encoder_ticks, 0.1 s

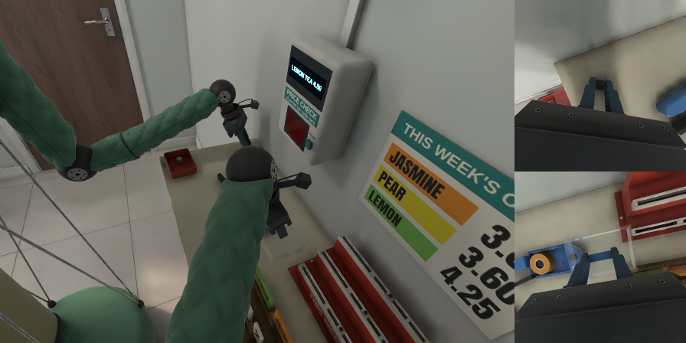R joints 39 40 -60 117 -145 87 54, 694 -126 972, 37 5 -93, 15 -99 0, 39. L joints 7 4 8 107 16 -92 152, 731 302 889, 40 -18 -90, -41 -91 0, 17. Torso joints 881. Camera 512 -460 1470, 25 70 -67, 96 -27 8
2494,2504,1370,3381,403,3037,2660,39,2133,2092,2135,3271,2233,1000,3777,17,881

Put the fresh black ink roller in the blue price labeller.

2494,2504,1370,3382,403,3037,2660,0,2134,2092,2138,3282,2235,987,3778,0,881
